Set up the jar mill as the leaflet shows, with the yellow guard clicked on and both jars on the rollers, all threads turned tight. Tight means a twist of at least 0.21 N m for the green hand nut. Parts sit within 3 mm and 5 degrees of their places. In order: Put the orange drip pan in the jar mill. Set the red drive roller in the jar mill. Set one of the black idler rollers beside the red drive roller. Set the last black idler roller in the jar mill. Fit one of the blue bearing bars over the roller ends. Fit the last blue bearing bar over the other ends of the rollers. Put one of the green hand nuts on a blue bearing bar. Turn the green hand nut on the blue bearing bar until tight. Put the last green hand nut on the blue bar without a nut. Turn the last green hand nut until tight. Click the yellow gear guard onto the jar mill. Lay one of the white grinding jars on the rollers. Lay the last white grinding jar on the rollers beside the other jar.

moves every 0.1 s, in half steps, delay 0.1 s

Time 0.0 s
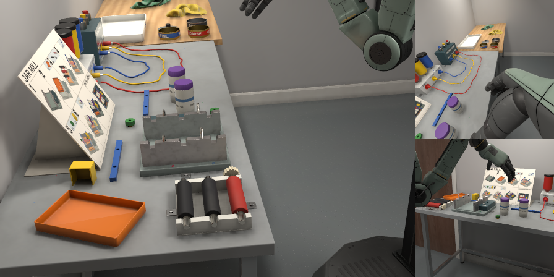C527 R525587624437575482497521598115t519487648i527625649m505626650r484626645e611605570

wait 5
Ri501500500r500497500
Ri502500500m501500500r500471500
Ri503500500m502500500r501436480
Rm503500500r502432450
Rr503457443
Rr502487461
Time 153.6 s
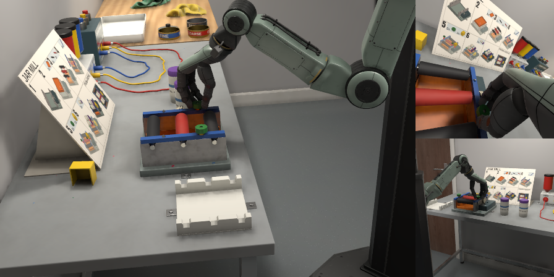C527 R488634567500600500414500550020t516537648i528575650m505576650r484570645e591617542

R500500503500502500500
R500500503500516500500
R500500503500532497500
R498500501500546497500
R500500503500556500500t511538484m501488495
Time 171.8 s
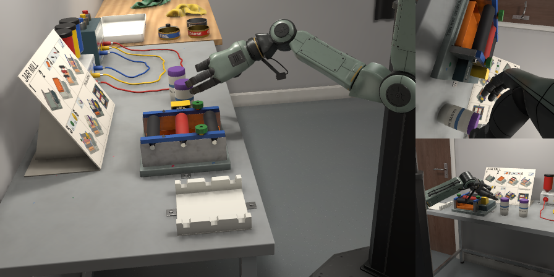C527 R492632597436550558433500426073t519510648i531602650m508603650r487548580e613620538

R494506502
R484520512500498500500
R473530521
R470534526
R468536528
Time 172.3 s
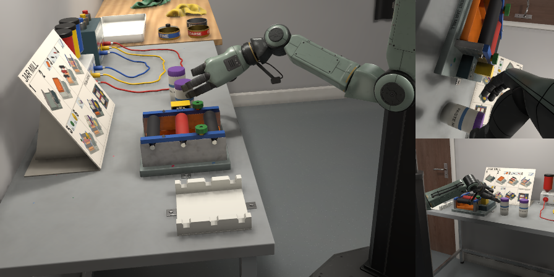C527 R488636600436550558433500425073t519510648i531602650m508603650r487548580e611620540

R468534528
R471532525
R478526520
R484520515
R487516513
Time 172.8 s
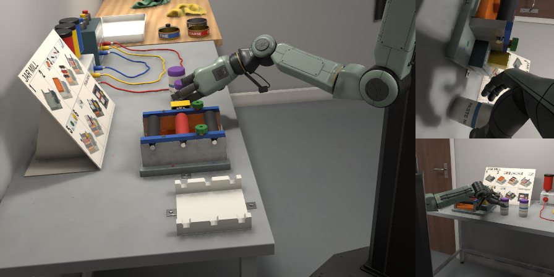C527 R480645607436550558433500425073t519510648i531602650m508603650r487548580e603619546

R490512510
hold
R500502500
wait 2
Rt500504500i500497500m500497500
R500498500t500508500i500494500m500493500
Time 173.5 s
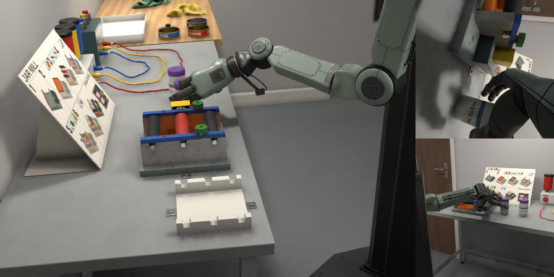C527 R478647608436550558433500425073t519510648i531602650m508603650r487548579e601619548

R500500500t500511500i500491500m500490500
Rt500511500i500490500m500490500
Rt500510500i500489500m500490500
Rt501500500i500500499m500500499
Rt501511498i499498499m500496498r500500498
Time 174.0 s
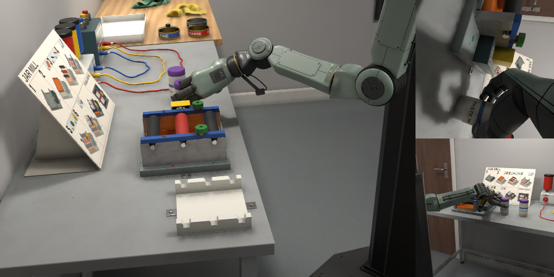C527 R478647608436550558433500425050t519521649i531589650m508591650r487548580e601619548

Rt502523495i499492498m500490497r500500496
Rt502529493i499488498m500487496
Rm500486496r500500496
Rt502529493i499485498m499482496r500500497
Rr500500497
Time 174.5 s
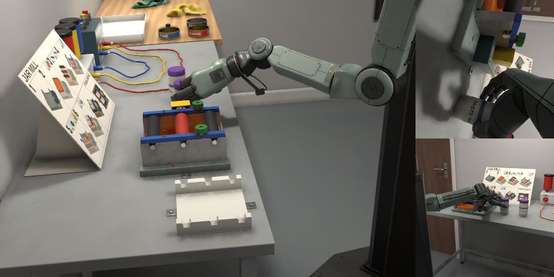C527 R478647608436550558433500425047t520524648i530589649m508592649r487549575e601619548

R500496500t502530493r500501497
R500478500
R500452500494500499500t502531492r500501497
R500428497480496500500
R503416490466492502500r500501497
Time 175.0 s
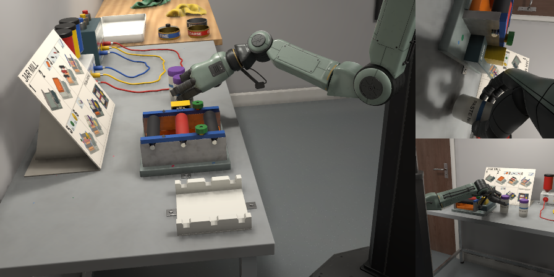C527 R478641608436553555434498425046t521524648i531588650m508591650r487550570e601619548

R506406475459494507500
R509402457457498513500
R513406436458508515500t500531492m500483495r499501499
R515416422459514509500
R513432416460516504500
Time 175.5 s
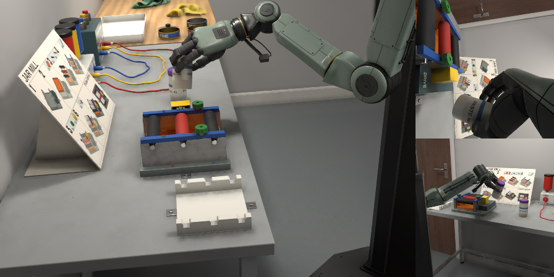C527 R480617596431564533435464433046t521523649i531587650m508590650r486551567e599618550

R511448420462516500500
R512464425461514495500
R511474430461512490500
R511484433461512482500
R509490437459510477500
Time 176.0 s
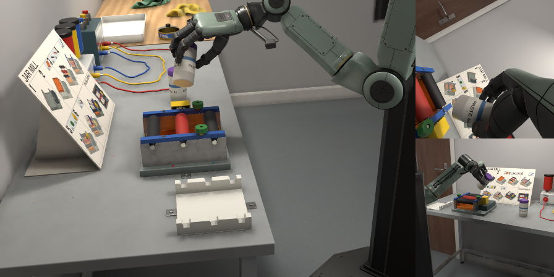C527 R484607574439578515424448460046t520523649i531587650m508590650r486551567e604620544

R507498444458508472500
R504506451460506468500
R504516456460504465500
R502520463462502464500
R501526472463500463500
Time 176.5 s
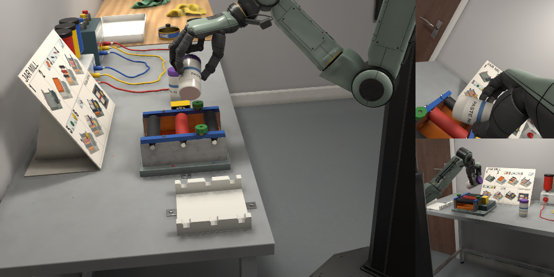C527 R486610558465593485409463484046t519523649i531587650m508591650r486551567e597619546

R500532477463498463500
R498540484463498463500
R497544490464498464500
R499544496473498475500
R500538497484500487500
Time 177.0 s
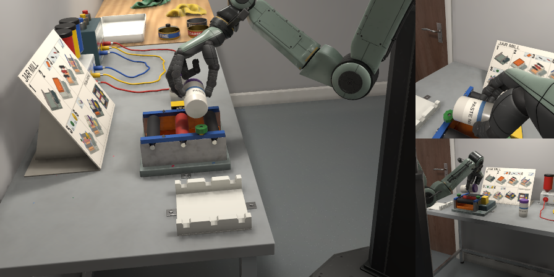C527 R487621551498588453401492490046t519523648i531587650m508591650r486551567e586615551

R502522499
hold
hold
hold
R500506503493504501500
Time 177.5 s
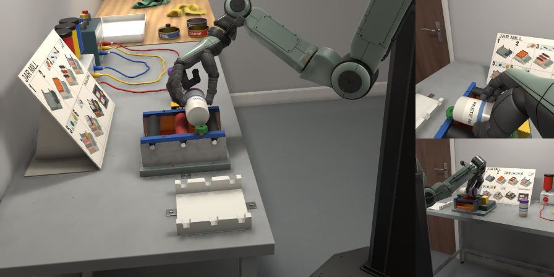C527 R487626551501586450401495490046t518523648i531586650m508591650r486551567e586615552

R499516506488508501500
R501522504493506501500
R501520502t504531492
R500520500
R500518500
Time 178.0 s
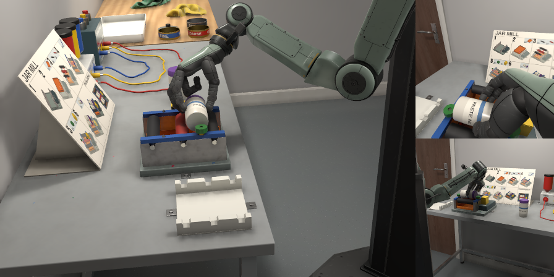C527 R487631551499584445400495494046t518523648i531586650m508591650r486551567e589616551

R500516500
R500512500
hold
hold
R500500500t503524495i499491498m499487496
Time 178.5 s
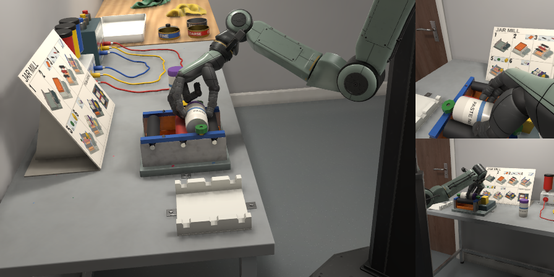C527 R487634551499584445400495494046t519523648i531586650m508591650r486551567e590617550

R497500500t501508499i500497499m500495499
Rt500499500i500501500m501500500
Rm500501500
Rt500501500i500502500m500501500
Rt500501500m500502500
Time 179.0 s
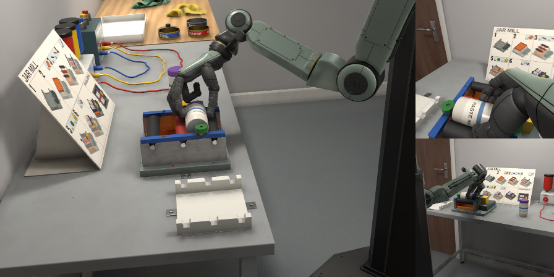C527 R487634551499584445400495494050t518520649i531587650m508592650r486551567e590616551

Rt500499500i500503500m500503500
Rt501495499i500507500m500506499r500499504
Rm500504499r500499506
Rt501497500m500501500r501499506
R500492500i500503500m500501500r501499506
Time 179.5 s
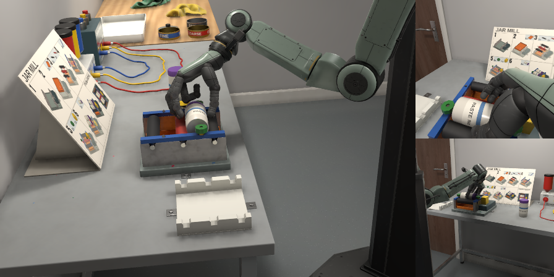C527 R487634551499584445400495494061t519516648i531594650m508597649r486550572e590616551

R500474500t500497500i500505500m500504500r500499506
R501460504501500502500t500494500i500507500m500506500r500499505
R502454516505500503500r500499503
R504460528515498509500
R506474536530498519500
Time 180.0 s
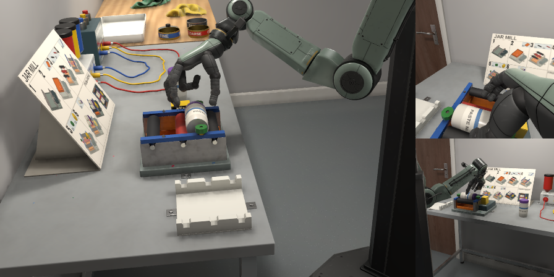C527 R487626554497585448400492494073t519510648i531602650m509602650r487549579e588616552

R507488541539500528500
R510496538539500530500
R508500537540500532500
R508502537540500532500
R507502538539498530500
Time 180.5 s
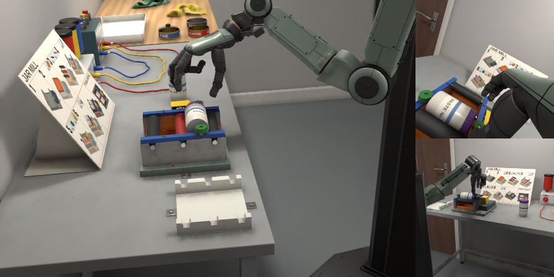C527 R488624566472594482406469487074t519509648i531602650m508603650r487548580e596618548

R507504541541496529500
R506506543541494529500
R506508546542492528500
R506510549541490523500
R504510553539490520500
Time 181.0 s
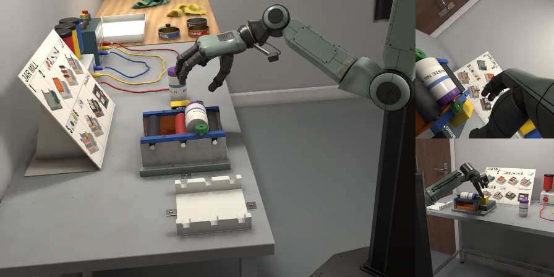C527 R488624580447584515418454466074t519509648i531602650m508603650r487548580e608620542

R503510559539488518500
R504510566540486512500
R501512576543486507500
R500516587546484500500
R496520592546486494500
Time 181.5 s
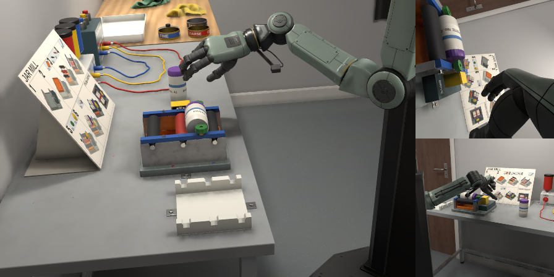C527 R488627599434566536430463439074t519509648i531602650m508603650r487548580e607620543

R494522586547494491500
R493522572548504496500
R492522555548508503500
R491522540542508508500
R491522530527504509500
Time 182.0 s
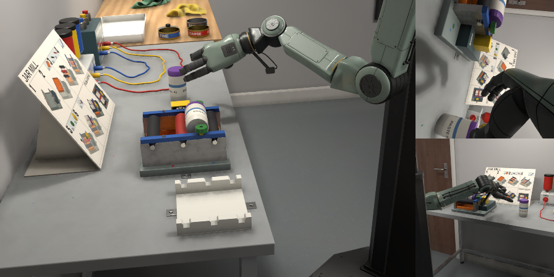C527 R486632621435546561430495429074t519509648i531602650m508603650r487548580e602619550

R492518522515502506500
R495510509
hold
hold
R502498499
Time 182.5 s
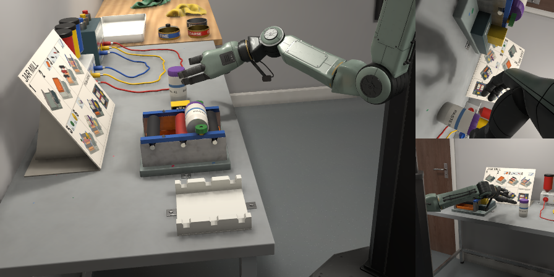C527 R485635625435537566429499430074t519509648i531602650m508603650r487548580e602619549

hold
R500502503
R489510511500498500500
R478518520
R471526528
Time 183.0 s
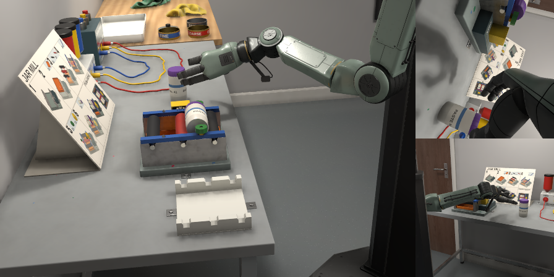C527 R483636626434537565429499429074t519509648i531602650m508603650r487548580e601619550

R466530532500500497500
R466528532
R468528530
R474526525
R480520520
